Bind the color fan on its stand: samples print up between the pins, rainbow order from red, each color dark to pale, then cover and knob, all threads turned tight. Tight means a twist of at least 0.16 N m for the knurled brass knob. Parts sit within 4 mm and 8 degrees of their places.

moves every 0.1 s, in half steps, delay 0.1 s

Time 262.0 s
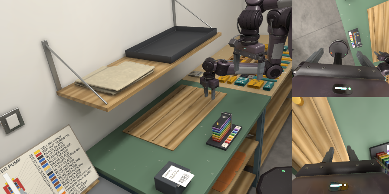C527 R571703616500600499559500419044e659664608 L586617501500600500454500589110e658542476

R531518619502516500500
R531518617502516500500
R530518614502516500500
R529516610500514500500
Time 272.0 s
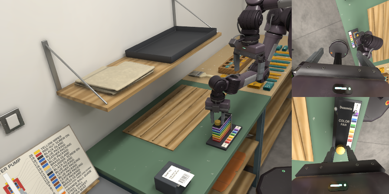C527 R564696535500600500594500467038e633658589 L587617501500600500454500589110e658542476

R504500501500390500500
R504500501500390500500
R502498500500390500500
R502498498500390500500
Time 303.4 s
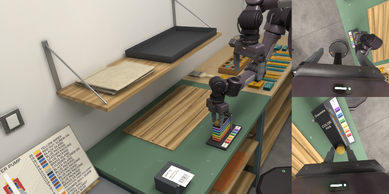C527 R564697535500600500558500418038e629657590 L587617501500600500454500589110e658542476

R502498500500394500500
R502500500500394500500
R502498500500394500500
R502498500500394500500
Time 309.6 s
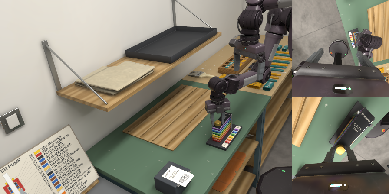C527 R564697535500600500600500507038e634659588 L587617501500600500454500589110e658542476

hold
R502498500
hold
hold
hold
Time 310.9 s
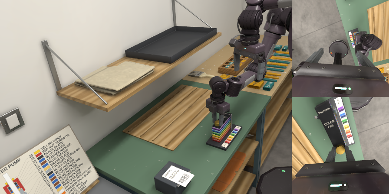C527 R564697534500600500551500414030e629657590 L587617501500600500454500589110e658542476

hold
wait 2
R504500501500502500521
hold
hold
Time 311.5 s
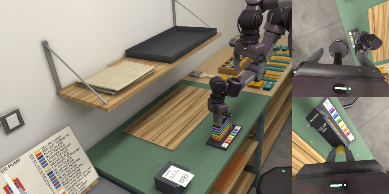C527 R564697534500600500533500406029e628656590 L587617501500600500454500589110e658541476

hold
R502498500
hold
R500484500
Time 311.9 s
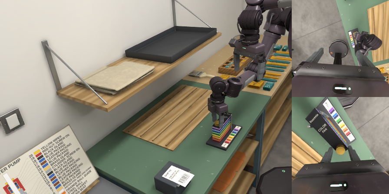C527 R564697535500600500533500405050e628656590 L587617501500600500454500589110e658541476

R498464498500498500500
R488456489500490500500
R470460478502478500500
R452464464500466500500
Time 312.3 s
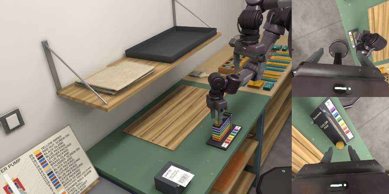C527 R562690533500600500538500407050e625655590 L587617501500600500454500589110e658541476

R440466455500458500500
R440468455500458500500
R448472463500464502500
R468482477500476502500
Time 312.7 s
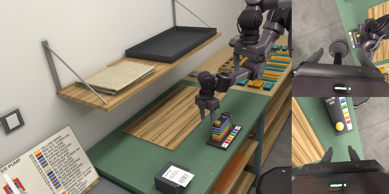C527 R548683524501600501564500423050e617647577 L586617500500600500454500589110e658541476

R489490492500490502500
hold
R504498501
hold
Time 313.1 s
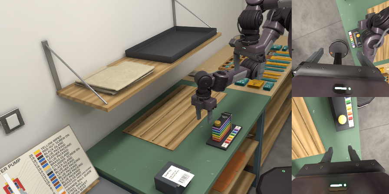C527 R546682522500600501569500428050e615643573 L587617501500600500454500589110e658541475

hold
hold
hold
hold
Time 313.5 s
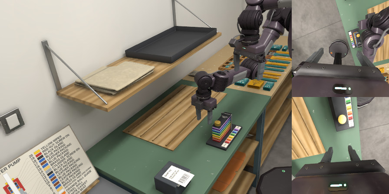C527 R545682522500600500569500428050e615643573 L586617500500600500454500589110e658541476

hold
hold
hold
hold
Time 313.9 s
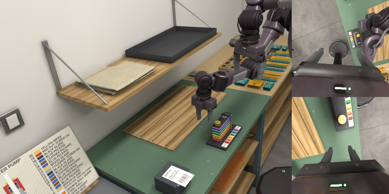C527 R546682522500600500569500428050e615644573 L587617501500600500454500589110e658541476

hold
hold
hold
hold
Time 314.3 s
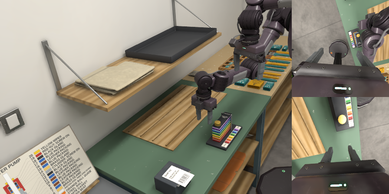C527 R546682522500600500569500428050e615644573 L587617501500600500454500589110e658541476

done
